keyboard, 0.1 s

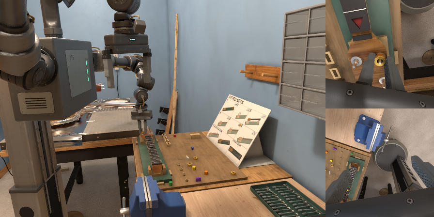R -92 74 646, 0 100 0, -73 0 -68, 110. L -132 437 1287, 0 100 0, -98 0 22, 19. Base. Camera 1417, -1 23 97, 100 4 0

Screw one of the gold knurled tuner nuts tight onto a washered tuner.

L> e12 x19
